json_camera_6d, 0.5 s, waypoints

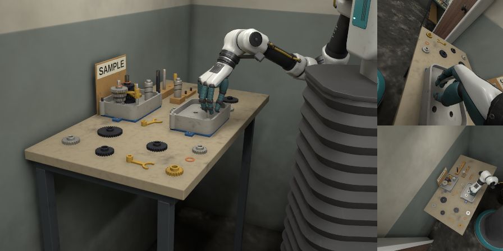R 77 -53 1259, -7 94 34, -71 19 -68, 18, tips 15 31 125, 24 64 125, 6 64 125, -10 40 66, -21 39 60. Base. Camera 1261, 4 -93 -36
{"arm": {"position": [0.077, -0.053, 1.259], "rotation": [0.699, 0.291, -0.653, -0.712, 0.192, -0.676], "gripper": 0.018, "thumb": [0.015, 0.031, 0.125], "index": [0.024, 0.064, 0.125], "middle": [0.006, 0.064, 0.125], "ring": [-0.010, 0.040, 0.066], "little": [-0.021, 0.039, 0.060]}, "base": [0.000, 0.000, 0.000]}

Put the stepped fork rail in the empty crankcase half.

{"arm": {"position": [0.078, -0.050, 1.261], "rotation": [0.696, 0.330, -0.638, -0.707, 0.157, -0.690], "gripper": 0.015, "thumb": [0.015, 0.031, 0.124], "index": [0.021, 0.061, 0.125], "middle": [0.008, 0.060, 0.124], "ring": [-0.010, 0.041, 0.065], "little": [-0.021, 0.039, 0.059]}, "base": [0.000, 0.000, 0.000]}
